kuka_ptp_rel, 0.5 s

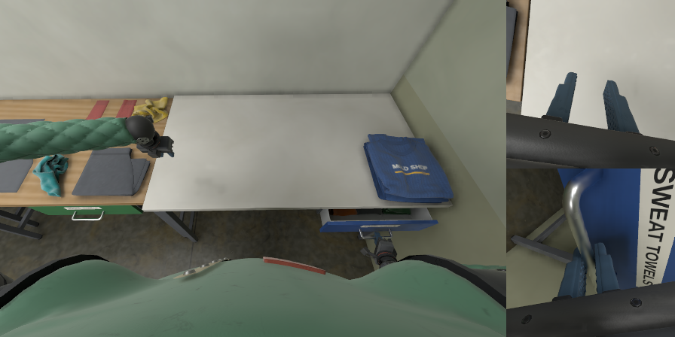R joints 11 70 -91 101 -50 -63 43, 354 -573 706, 79 -26 -56, 58 1 81, 12. L joints 71 68 -103 123 52 -62 65, 611 352 1002, 26 0 -97, 0 -100 0, 33. Torso joints 931. Base. Head 0 58. Camera 126 0 1675, 53 0 -85, 0 -100 0

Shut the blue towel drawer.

R: PTP_REL {A1 1.80, A2 -0.77, A3 1.77, A4 -1.16, A5 2.23, A6 2.72, A7 -2.16}
R: GRIP(0.1)
L: PTP_REL {A1 0.00, A2 0.04, A3 0.00, A4 0.06, A5 -0.05, A6 -0.01, A7 0.03}
